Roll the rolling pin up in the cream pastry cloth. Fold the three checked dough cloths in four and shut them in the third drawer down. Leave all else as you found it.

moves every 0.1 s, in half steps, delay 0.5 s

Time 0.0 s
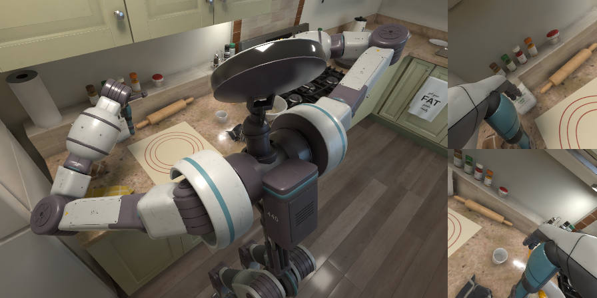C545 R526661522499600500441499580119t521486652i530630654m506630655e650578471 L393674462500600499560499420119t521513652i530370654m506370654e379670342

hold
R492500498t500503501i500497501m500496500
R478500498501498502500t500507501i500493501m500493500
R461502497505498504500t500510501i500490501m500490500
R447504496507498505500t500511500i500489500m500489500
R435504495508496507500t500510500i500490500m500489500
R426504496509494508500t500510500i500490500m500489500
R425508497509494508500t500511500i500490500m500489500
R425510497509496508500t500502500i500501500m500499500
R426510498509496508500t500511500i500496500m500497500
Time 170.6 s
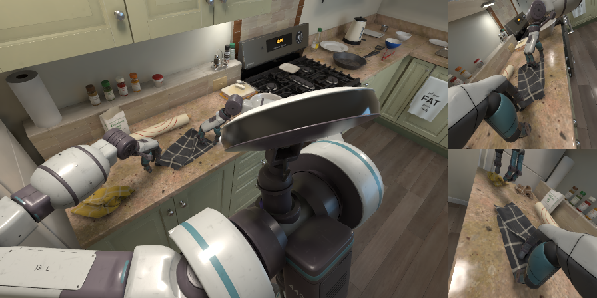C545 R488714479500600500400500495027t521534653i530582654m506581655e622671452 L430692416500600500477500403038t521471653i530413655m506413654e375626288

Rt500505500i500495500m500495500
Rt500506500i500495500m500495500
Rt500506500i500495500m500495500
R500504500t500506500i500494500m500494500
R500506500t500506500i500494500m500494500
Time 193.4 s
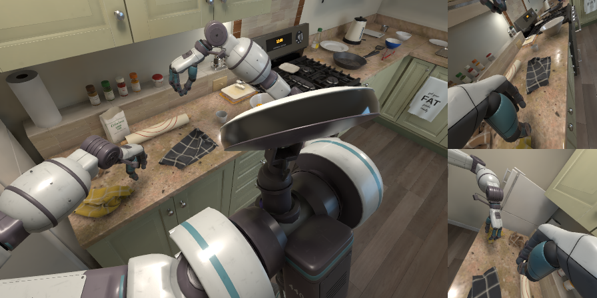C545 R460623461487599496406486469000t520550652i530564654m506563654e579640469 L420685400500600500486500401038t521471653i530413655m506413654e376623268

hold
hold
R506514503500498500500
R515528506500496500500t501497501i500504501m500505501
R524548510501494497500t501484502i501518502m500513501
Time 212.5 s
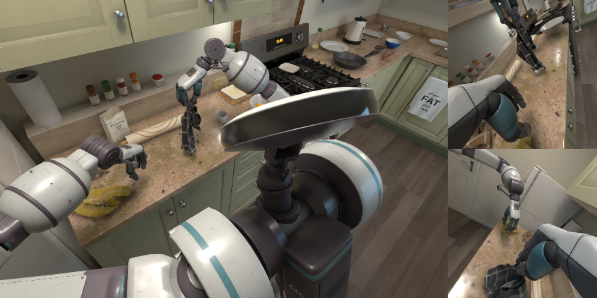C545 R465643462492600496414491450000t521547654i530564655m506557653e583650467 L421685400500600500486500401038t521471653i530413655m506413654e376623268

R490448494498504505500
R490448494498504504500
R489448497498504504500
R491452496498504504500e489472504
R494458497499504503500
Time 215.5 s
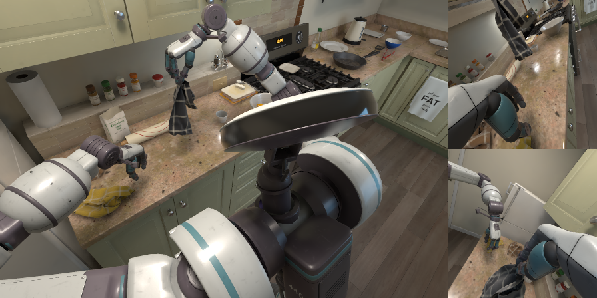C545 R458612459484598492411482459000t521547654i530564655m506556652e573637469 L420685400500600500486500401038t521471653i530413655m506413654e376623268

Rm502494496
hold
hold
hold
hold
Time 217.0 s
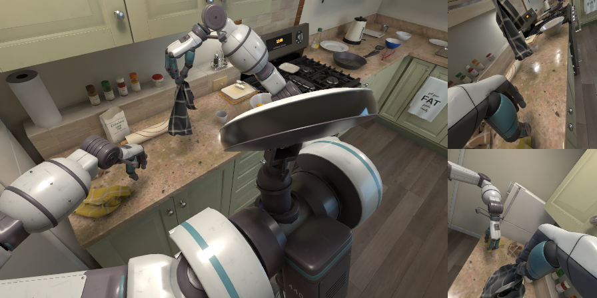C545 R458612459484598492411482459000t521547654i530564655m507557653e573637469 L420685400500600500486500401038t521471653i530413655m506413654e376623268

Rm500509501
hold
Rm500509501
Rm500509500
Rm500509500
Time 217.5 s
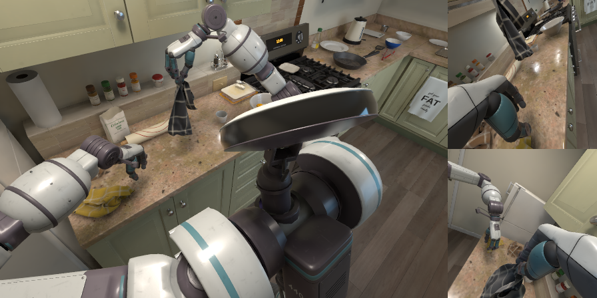C545 R458612459484598492411482459000t521547654i530564655m507557653e573637469 L420685400500600500486500401038t521471653i530413655m506413654e376623268

Rm500509499
Ri498477489m500510500
Rm500510500
Rm500512501
Rm500512501
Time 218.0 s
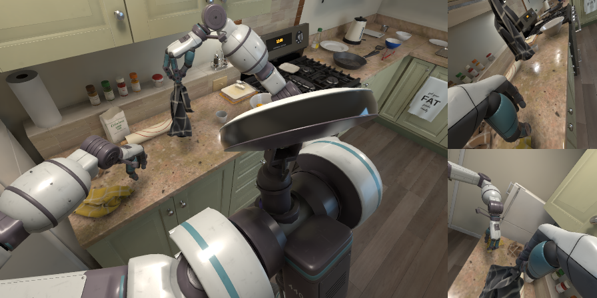C545 R458612459484598492411482459000t515555651i530562655m507569654e573637469 L420685400500600500486500401038t521471653i530413655m506413654e376623268

Rm500512500
Rm499512500
Rm499512500
hold
hold
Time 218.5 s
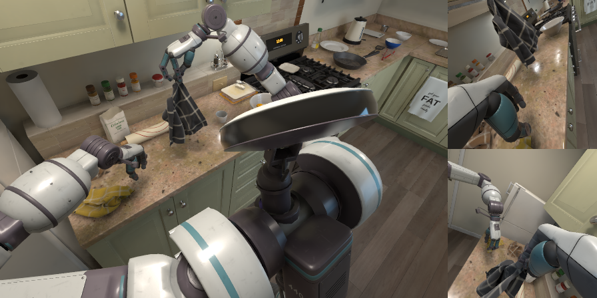C545 R458612459484598492411482459000t514567646i529552651m506587655e573637469 L420685400500600500486500401038t521471653i530413655m506413654e376623268

hold
Rm500501499
hold
hold
hold
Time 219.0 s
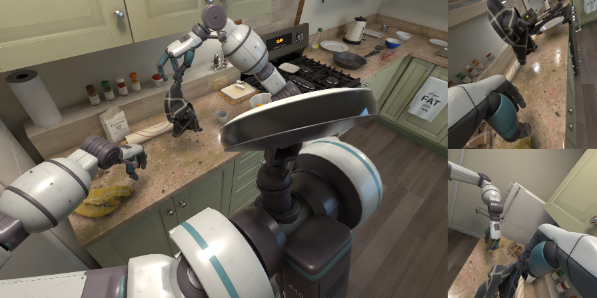C545 R458612459484598492411482459000t514567646i529552651m505606655e573637469 L420685400500600500486500401038t521471653i530413655m506413654e376623268

hold
hold
hold
hold
hold
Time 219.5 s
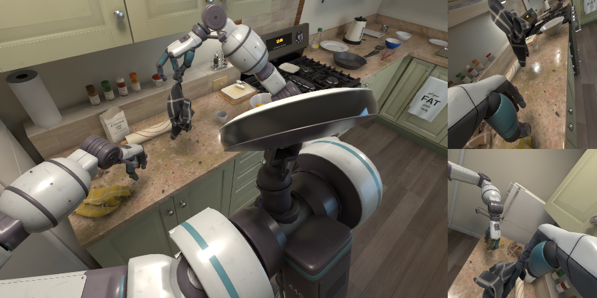C545 R458612459484598492411482459000t514567646i529552651m505607654e573637469 L420685400500600500486500401038t521471653i530413655m506413654e376623268

hold
hold
hold
hold
hold
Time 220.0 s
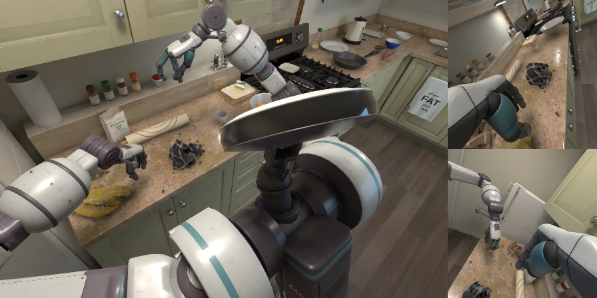C545 R458612459484598492411482459000t514567646i529552651m505607654e573637469 L420685400500600500486500401038t521471653i530413655m506413654e376623268

R504514500501498497500t505478506i500511502m500472500
R507530501501496497500t503474507i502527503m500475500
R514552504501494497500t502467508i503532503m500483500
R518564504502494496500t503472507i502530504
R521576504502492496500t504485503
R523582503504490495500t504494500
R525586504503490494500e537536493
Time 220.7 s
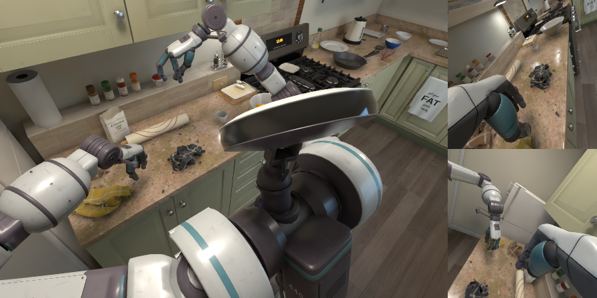C545 R458613459484598493411483459000t514565646i529552651m505602655e573637469 L420685400500600500486500401038t521471653i530413655m506413654e376623268

R525586504503490494500t502499499i499501500
R525586504502490495500i499500500
R525586504502490495500t501500500
R525584504503490494500
R525586504503490494500
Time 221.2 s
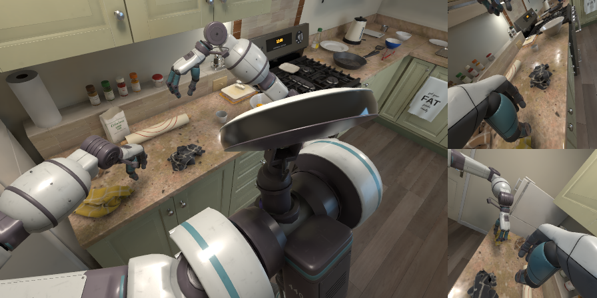C545 R463630460488599494413486452033t519531654i531585654m505585655e580647468 L421685400500600500486500401038t521471653i530413655m506413654e376623268

R527586503502490495500
R527586503502490495500e534526487
R527586503504490495500
R527584503502490496500
R527586503502488496500
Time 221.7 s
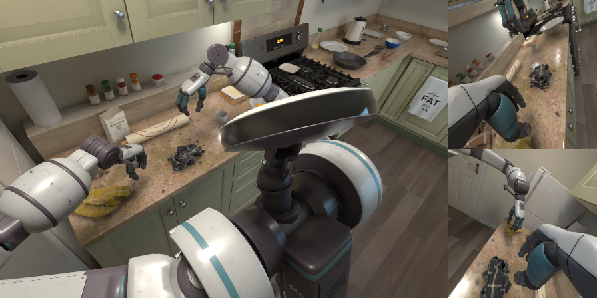C545 R470655461494600496418493444034t521531654i530585654m505585655e590658465 L420685400500600500486500401038t521471653i530413655m506413654e376623268

R528584505502488496500
R527580503502490496500
R523570501502492496500
R519554501503492498500
R513538502502494499500
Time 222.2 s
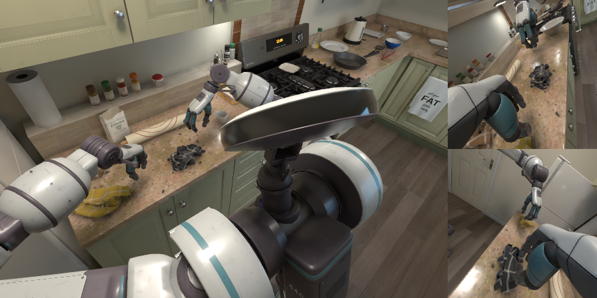C545 R478677462497600498423497436034t521531654i530585654m505585655e599666461 L421685400500600500486500401038t521471653i530413655m506413654e376623268

R507520501
hold
R500500500
hold
Rt500499500i500502501m500501500
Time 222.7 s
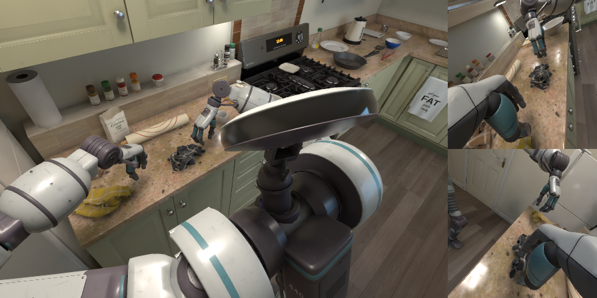C545 R484695463500600500429500430034t521531654i530585654m505585655e604671458 L421685400500600500486500401038t521471653i530413655m506413654e376623268

R497500499500496500500t500497500i500503501m500503500
R495500496500490500500
R491502492500484500500
R488504491500480500500e473496506
R487508489500476500500
R488512491500474500500
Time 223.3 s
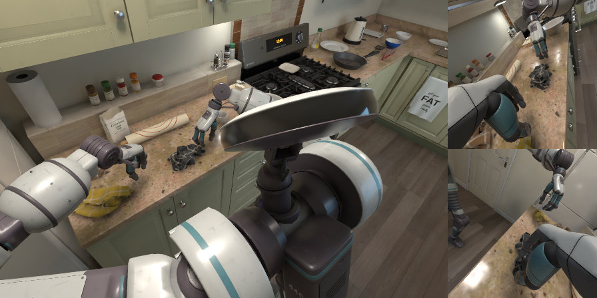C545 R484697463500600500430500429036t521530654i530587655m505586655e604672457 L421685400500600500486500401038t521471653i530413655m506413654e376623268

R490518490499472498500
R491516492500472500500
R493518495500472500500
R495520496500474500500
R496524498500480500500
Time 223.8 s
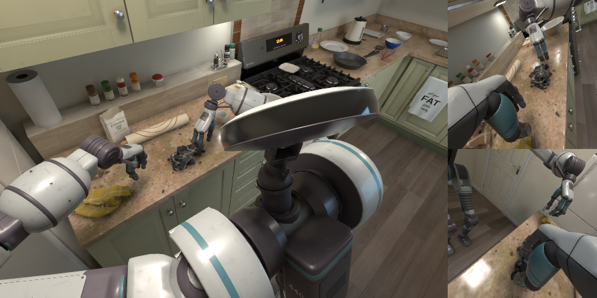C545 R481699461500600500444500417040t521528654i530588655m505588655e597672458 L420685400500600500486500401038t521471653i530413655m506413654e376623268

R497530499500488500500
R500536500
R500536500
R502530499
R502522499
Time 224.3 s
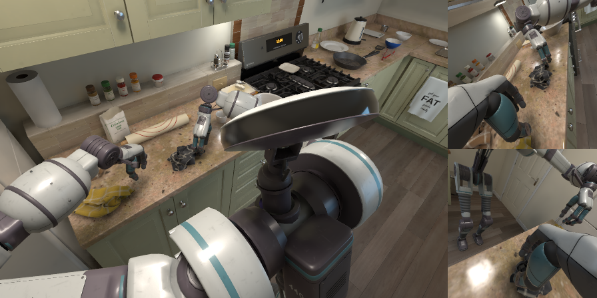C545 R480704459499600500465500406040t521528654i530588655m505588655e590674458 L420685400500600500486500401038t521471653i530413655m506413654e376623268

R500512500
hold
hold
hold
R501502502
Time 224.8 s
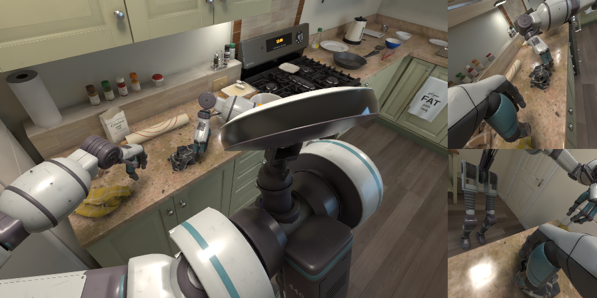C545 R480712459500600500467500406040t521528654i530588655m505588655e589677457 L420685400500600500486500401038t521471653i530413655m506413654e376623268

R501504502
R500506500
R500506500
R500506500
R500506500
R500508500
R500508500
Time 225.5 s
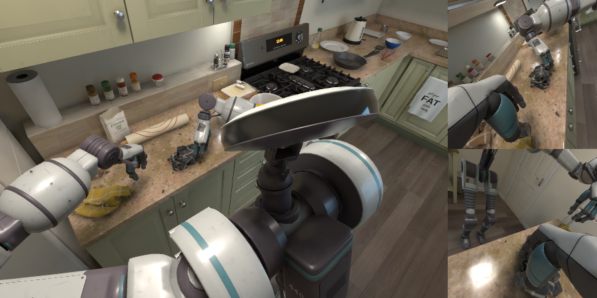C545 R480713459500600500467500406040t521528654i530588655m505588655e590678457 L420685400500600500486500401038t521471653i530413655m506413654e376623268

Rt501500500
R500508500
hold
Rt501500499i499501499
hold
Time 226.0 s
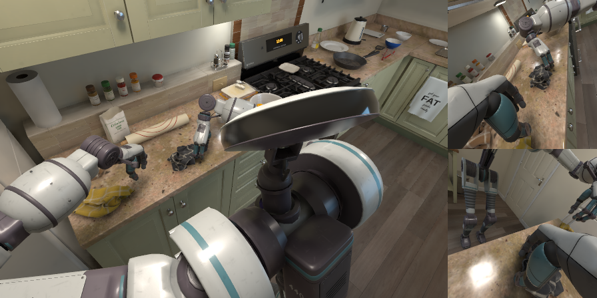C545 R480714459500600500467500406040t521528654i530588655m505588655e590678457 L421685400500600500486500401038t521471653i530413655m506413654e376623268

Rt501504500i500496500m500496500
Ri500497501m500495500
Rm500495500
Rt500505500i500494500m500494500
Rt500505500i500493500m500495500
Rt500505500i500492499m500495500
R501506502t500504500i500491499m500494500
Rt500504500i500491499m500494500
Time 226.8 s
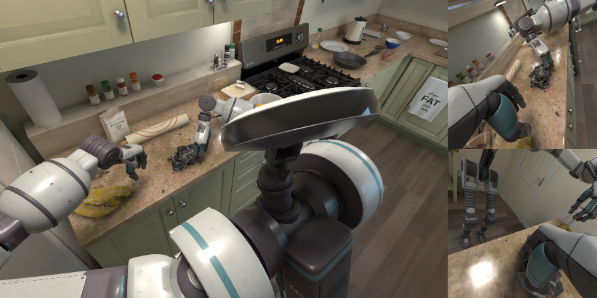C545 R480714459500600500467500406035t521530653i530587655m505584655e589678457 L421685400500600500486500401038t521471653i530413655m506413654e376623268

Rt500504500i500494500m500494500
R500508500t500504500i500495500m500494500
Rt500505500i500495500m500494500
R499506498t500506500i500494500m500494500
Rt500507500i500494500m500494500
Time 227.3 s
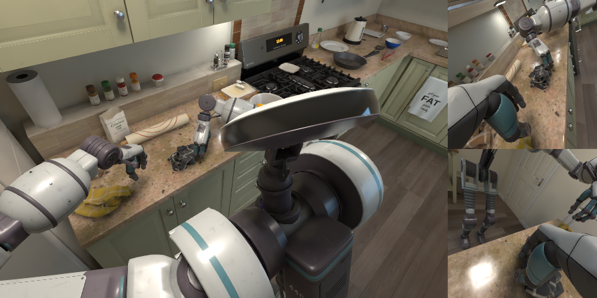C545 R480714459500600500467500406021t521536653i530578655m505576655e589678457 L421685400500600500486500401038t521471653i530413655m506413654e376623268

Rt500508500i500494500m500494500
Rt500509499i500494499m500494499
Rt500510499i500494499
Rt500510498i500495499
Rt500509499
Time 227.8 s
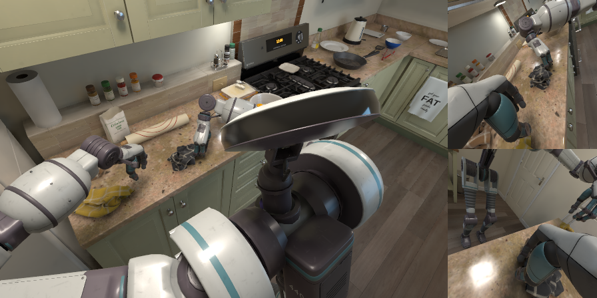C545 R480714459500600501467500406009t521539654i530570655m505567655e589678457 L421685400500600500486500401038t521471653i530413655m506413654e376623268

Rt500509499
Rt500510499
Rt501511497i500497499m501496499
R499506498t502524491i499488495m501492496
Rt504536484i499479491m502487494
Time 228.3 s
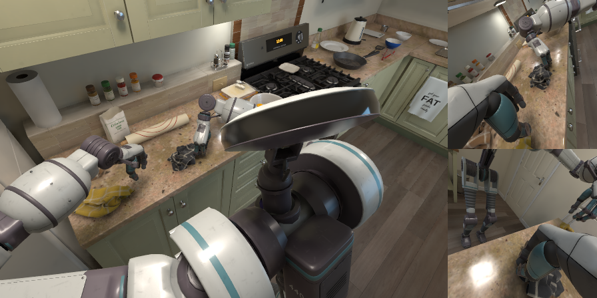C545 R480714459500600501467500406000t521545654i530562654m505562655e589678457 L421685400500600500486500401038t521471653i530413655m506413654e376623268

Rt504539482i498476489m502486493
R500506500
hold
hold
Rm496486492
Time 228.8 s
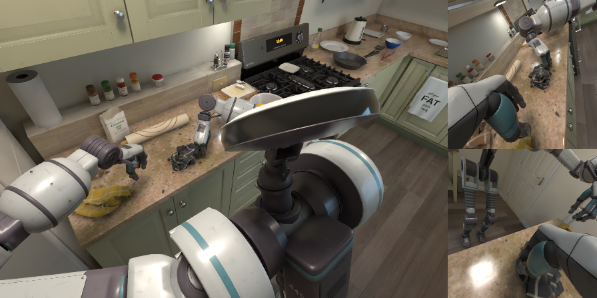C545 R480714459500600500467500406000t522549655i530562654m505562655e589678457 L421685400500600500486500401038t521471653i530413655m506413654e376623268

hold
R503508501
hold
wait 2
R500506500
hold
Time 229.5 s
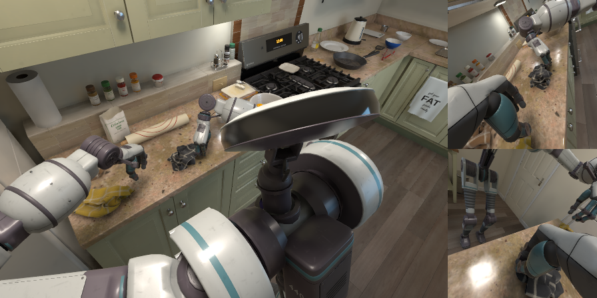C545 R479714459499600500467500406000t524549654i531561655m510563656e590678457 L421685400500600500486500401038t521471653i530413655m506413654e376623268

hold
hold
R501508502
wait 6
R505502502501502497500
R512496505501504497500
R517486509499508498500
R519478510500512500500
R521470509500514500500
R520468507500514500500
R513466507499514498500
R505466502499514498500
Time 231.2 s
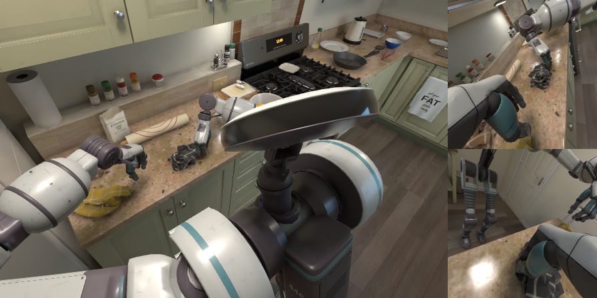C545 R480713459500600500466500406000t524549654i531561655m510563656e590678457 L420685400500600500486500401038t521471653i530413655m506413654e376623268

R501464502500514500500
R498462501500514500500
R498460501500514500500
R496462500500514500500 L500500500
R496464500500512500500
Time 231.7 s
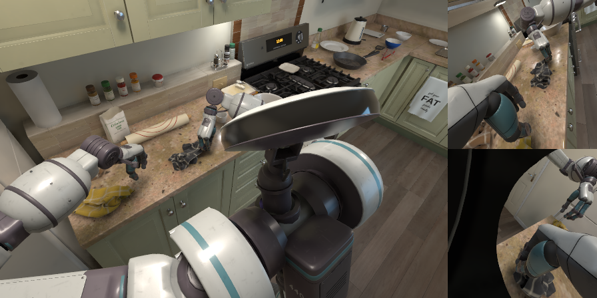C545 R485705462501600500454500411000t524549654i531561655m510563656e597674457 L421684400500600500486500401038t521471653i530413655m506413654e376623267

R494468501498510501500
R494474501498508501500
R496480500500506500500
hold
R498496501
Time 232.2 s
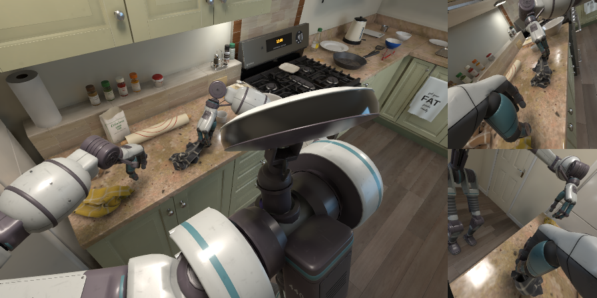C545 R485695462501600500443501418000t524549654i531561655m510563656e599671459 L420685400500600500486500401038t521471653i530413655m506413654e376623268

hold
hold
hold
hold
hold
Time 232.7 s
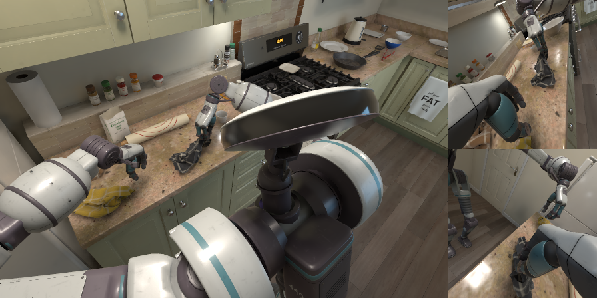C545 R484689462501600500439500421000t524549654i531561655m510563656e598670459 L420685400500600500486500401038t521471653i530413655m506413654e376623268

hold
hold
hold
R497492499500502500500
R492482498500504500500
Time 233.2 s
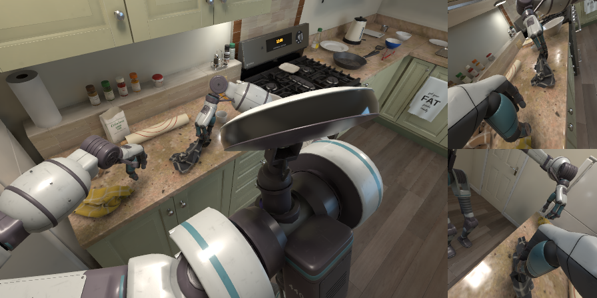C545 R484689462501600500439500421000t524549654i531561655m510563656e598670459 L420685400500600500486500401038t521471653i530413655m506413654e376623268

R486470499498506501500
R482464496498508501500e489484509
R480456497499508503500
R480450497499508503500
R479448496499510503500
R477450497498510501500
R478450498498510501500
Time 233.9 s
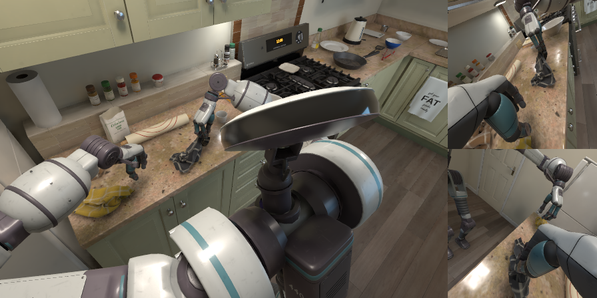C545 R481684462500600499435499424000t524549654i531561655m510563656e596668460 L420685400500600500486500401038t521471653i530413655m506413654e376623268

R478448498499510503500
R480446497499510503500
R483448498499510503500
R484448500499510503500
R483448498498510504500
